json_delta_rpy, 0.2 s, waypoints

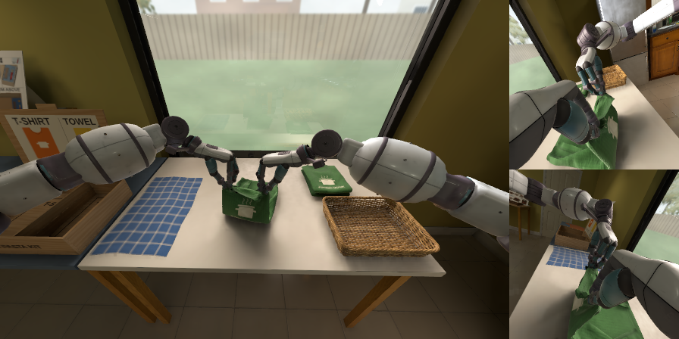R 692 -34 182, -12 33 -94, 44 86 25, 0, tips 21 48 155, 25 66 155, 5 60 154. L 721 97 179, -20 -24 -95, -21 96 -20, 0, tips 18 -44 154, 26 -61 154, 7 -62 155. Base. Head 0 35. Camera 233 0 581, 82 0 -57, 0 -100 0

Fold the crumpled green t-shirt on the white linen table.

{"right": {"position": {"x": 31.3, "y": -6.5, "z": -0.3}, "rotation": {"roll": -0.4, "pitch": 1.9, "yaw": -2.6}, "thumb": {"thumb_x": 3.4, "thumb_y": 32.4, "thumb_z": -12.7}, "index": {"index_x": 3.8, "index_y": -20.0, "index_z": -8.0}, "middle": {"middle_x": 2.2, "middle_y": -8.5, "middle_z": -4.1}}, "left": {"position": {"x": 30.3, "y": -6.0, "z": 0.2}, "rotation": {"roll": 0.5, "pitch": 1.5, "yaw": 2.6}, "thumb": {"thumb_x": 6.1, "thumb_y": -30.4, "thumb_z": -11.5}, "index": {"index_x": 2.7, "index_y": 16.1, "index_z": -6.9}, "middle": {"middle_x": 0.0, "middle_y": 10.4, "middle_z": -5.4}}, "base": {"forward": 0.0, "left": -0.1, "turn_left": 0.0}}
